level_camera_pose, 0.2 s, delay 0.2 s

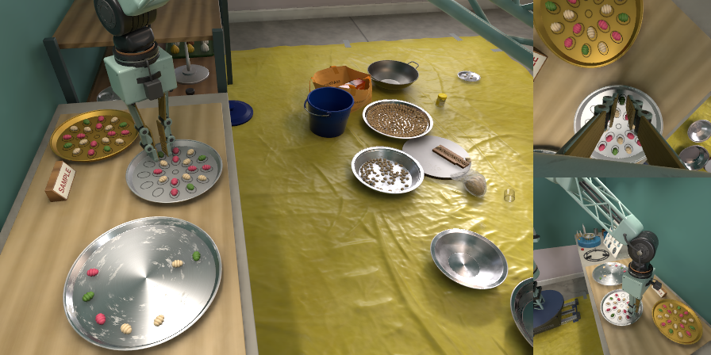R -264 616 772, 0 100 0, 79 0 61, 22. Camera 658, 0 68 73, 100 0 0
R434654443500600500579500561022

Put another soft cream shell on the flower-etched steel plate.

R436646437500600500574500567022
